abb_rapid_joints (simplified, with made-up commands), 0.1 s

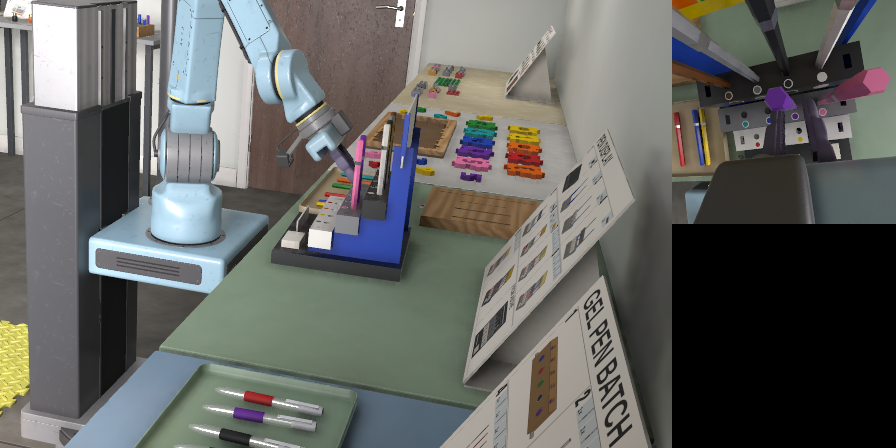R joints 67 8 24 122 48 37 -102, 447 -251 144, 68 3 -73, 5 -100 0, 19. Torso joints 331. Base. Camera 667 -1573 494, -17 93 -31, 97 21 9
MoveAbsJ [66.7,7.6,23.6,122.3,47.9,37.4,-101.6], v10, fine, tool0;
g_MoveTo 19.4;
Set_torso [331.1];
Set_base [0.0,0.0,0.0];

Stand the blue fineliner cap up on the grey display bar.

MoveAbsJ [66.6,4.6,22.4,121.9,41.0,41.0,-96.4], v150, fine, tool0;
Set_base [0.1,-0.2,0.0];
